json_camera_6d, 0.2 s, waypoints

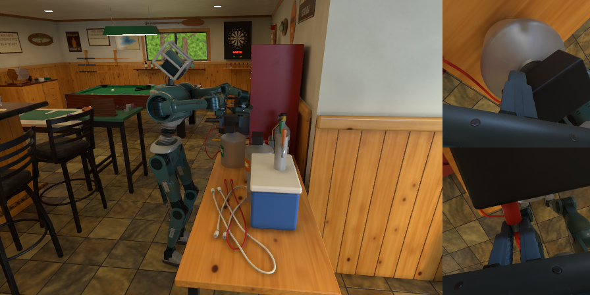R 2 -151 1912, 1 93 36, -27 35 -90, 10. L 124 -154 1866, -12 97 19, -88 -2 -48, 0. Base. Camera 1605, -1 -93 -36
{"right": {"position": [0.002, -0.151, 1.912], "rotation": [0.964, 0.088, -0.251, -0.266, 0.350, -0.898], "gripper": 0.010}, "left": {"position": [0.124, -0.154, 1.866], "rotation": [0.461, 0.223, -0.859, -0.879, -0.021, -0.477], "gripper": 0.000}, "base": [0.000, 0.000, 0.000]}

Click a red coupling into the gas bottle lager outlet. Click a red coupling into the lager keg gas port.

{"right": {"position": [0.007, -0.152, 1.909], "rotation": [0.964, 0.075, -0.256, -0.266, 0.349, -0.899], "gripper": 0.000}, "left": {"position": [0.120, -0.154, 1.867], "rotation": [0.461, 0.223, -0.859, -0.879, -0.021, -0.477], "gripper": 0.000}, "base": [0.000, 0.000, 0.000]}
